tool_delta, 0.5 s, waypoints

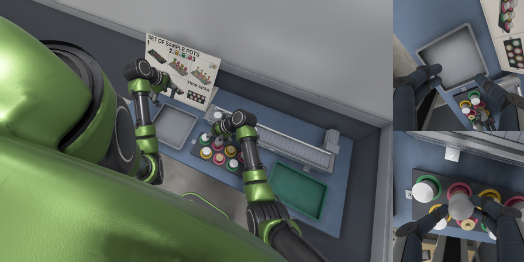R 108 845 346, 0 100 0, 99 0 -14, 31, tips 0 -22 144, 12 25 147, -12 26 147. L -146 725 502, 0 100 -1, 85 0 53, 53, tips 0 35 145, 12 -34 147, -12 -35 146. Base. Camera 928, 0 91 42, 100 0 0

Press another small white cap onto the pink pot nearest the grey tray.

R501498528498500500485t500527488i500474490m500474490 L500500500500500500501t500500500i500499500m500499500 B500500500
